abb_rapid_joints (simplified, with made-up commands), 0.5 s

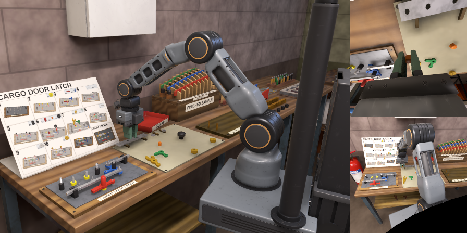R joints 4 35 92 0 52 11, 561 -34 80, 1 0 -100, -25 -97 0, 14. Torso joints 510. Base. Camera -83 941 562, 40 -86 -33, -90 -43 3
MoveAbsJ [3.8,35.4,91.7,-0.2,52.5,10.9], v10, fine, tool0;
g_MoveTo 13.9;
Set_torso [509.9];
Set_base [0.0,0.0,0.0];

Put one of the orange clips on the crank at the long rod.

MoveAbsJ [-5.1,29.2,99.2,-0.2,51.2,19.8], v200, fine, tool0;
g_MoveTo 0.4;
